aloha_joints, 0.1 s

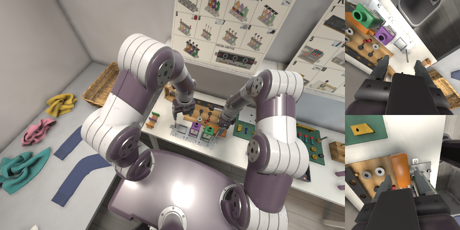R joints -12 45 13 101 1 24 100, 433 -107 87, -7 -1 -100, -100 -3 7, 63. L joints -15 3 40 105 0 31 -129, 365 109 202, 0 0 -100, -59 81 0, 72. Torso joints 765. Base. Camera 5 25 824, 47 18 -86, 36 -93 0
[-0.254, 0.052, 0.700, 1.838, 0.005, 0.549, -2.257, 0.76, -0.212, 0.794, 0.232, 1.757, 0.017, 0.423, 1.740, 0.67, 0.765, 0.000, 0.000, 0.000]

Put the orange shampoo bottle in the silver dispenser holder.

[-0.254, 0.052, 0.700, 1.838, 0.005, 0.549, -2.257, 0.76, -0.216, 0.835, 0.248, 1.735, 0.022, 0.380, 1.734, 0.68, 0.765, 0.000, 0.000, 0.000]
